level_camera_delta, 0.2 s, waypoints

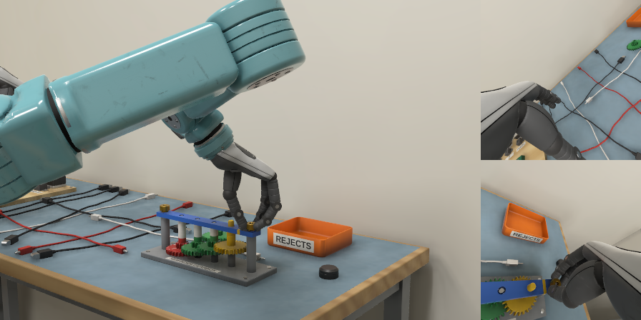R 15 281 1012, 0 100 1, 98 0 19, 7, tips 17 35 123, 23 58 125, 6 57 124. L -449 170 1288, 0 100 0, -62 0 -78, 96, tips 15 12 123, 21 -106 124, 4 -106 125. Base. Camera 375, 0 17 98, 100 1 0

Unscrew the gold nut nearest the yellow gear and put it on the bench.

R500499499500443500493t500521492i498487495m500492496 L500500500500500500500 B500500500
